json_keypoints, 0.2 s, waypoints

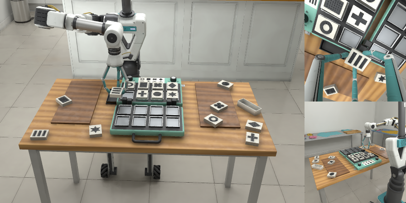R 525 -12 105, 1 0 -100, 100 -5 1, 55, tips 0 -30 198, 32 16 199, -32 16 199. Base. Camera 2008 233 976, -85 -4 -53, -5 100 0
{"arm": {"points": [524.1, -12.1, 224.6, 487.8, -9.8, 104.2, 562.5, -13.8, 104.9], "thumb": [0.0, -30.5, 197.6], "index": [31.7, 15.8, 198.9], "middle": [-31.6, 15.9, 198.7]}, "base": [0.0, 0.0, 0.000]}

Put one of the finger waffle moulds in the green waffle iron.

{"arm": {"points": [481.1, 22.0, 219.0, 452.4, 22.8, 98.7, 511.7, 22.0, 99.2], "thumb": [0.0, -22.8, 195.9], "index": [11.6, 8.6, 193.9], "middle": [-10.9, 8.6, 193.2]}, "base": [0.1, -0.1, 0.000]}
